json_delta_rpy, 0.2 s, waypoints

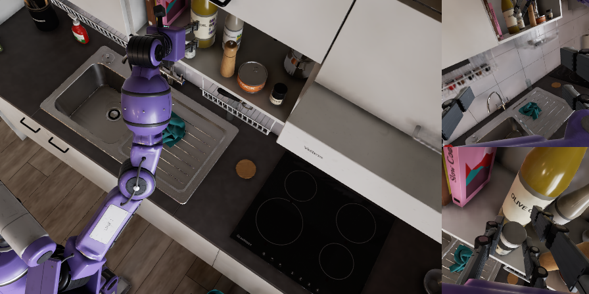R 739 -108 772, 82 10 -56, 26 -94 21, 38. L 275 269 654, 84 -54 -7, -55 -83 -9, 128. Camera 117 -558 1650, 39 17 -91, 55 -83 8

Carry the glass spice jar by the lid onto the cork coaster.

{"right": {"position": {"x": -6.7, "y": -0.6, "z": 0.0}, "rotation": {"roll": 0.0, "pitch": -0.1, "yaw": 0.0}, "grip": 0.22}, "left": {"position": {"x": -0.3, "y": 0.1, "z": 0.1}}}
